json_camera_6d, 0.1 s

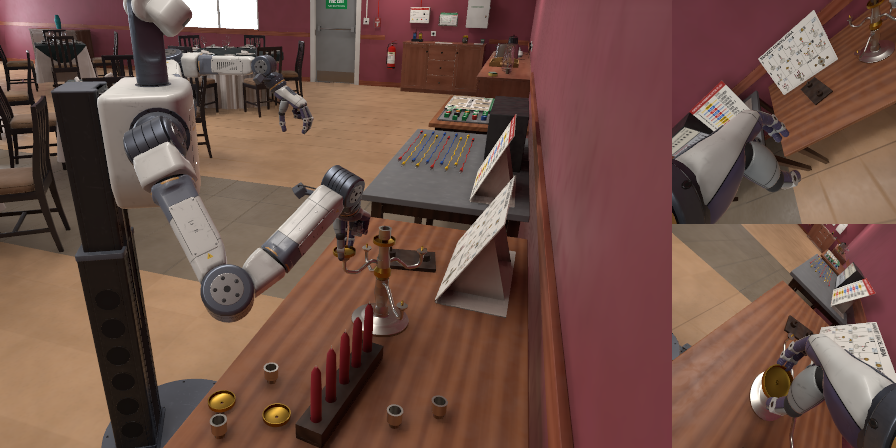R 22 57 1245, -1 91 40, 24 -39 89, 48, tips 15 8 125, 24 71 126, 7 71 125, -10 43 56, -22 42 51. L -140 -319 1714, -2 92 40, -97 -11 21, 55, tips 15 -12 125, 24 -82 125, 6 -82 126, -10 -40 66, -21 -39 59. Base. Camera 769, 2 -92 -40
{"right": {"position": [0.022, 0.057, 1.245], "rotation": [-0.971, -0.107, 0.212, 0.237, -0.389, 0.890], "gripper": 0.048, "thumb": [0.015, 0.008, 0.125], "index": [0.024, 0.071, 0.126], "middle": [0.007, 0.071, 0.125], "ring": [-0.010, 0.043, 0.056], "little": [-0.022, 0.042, 0.051]}, "left": {"position": [-0.140, -0.319, 1.714], "rotation": [-0.236, 0.387, -0.891, -0.972, -0.109, 0.210], "gripper": 0.055, "thumb": [0.015, -0.012, 0.125], "index": [0.024, -0.082, 0.125], "middle": [0.006, -0.082, 0.126], "ring": [-0.010, -0.040, 0.066], "little": [-0.021, -0.039, 0.059]}, "base": [0.000, 0.000, 0.000]}

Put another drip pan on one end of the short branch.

{"right": {"position": [0.022, 0.062, 1.247], "rotation": [-0.971, -0.108, 0.212, 0.238, -0.389, 0.890], "gripper": 0.034, "thumb": [0.016, 0.023, 0.124], "index": [0.023, 0.063, 0.124], "middle": [0.006, 0.063, 0.124], "ring": [-0.010, 0.043, 0.056], "little": [-0.021, 0.042, 0.051]}, "left": {"position": [-0.140, -0.319, 1.714], "rotation": [-0.236, 0.387, -0.891, -0.972, -0.108, 0.210], "gripper": 0.055, "thumb": [0.015, -0.012, 0.125], "index": [0.024, -0.082, 0.125], "middle": [0.006, -0.082, 0.126], "ring": [-0.010, -0.040, 0.066], "little": [-0.022, -0.039, 0.059]}, "base": [0.000, 0.000, 0.000]}
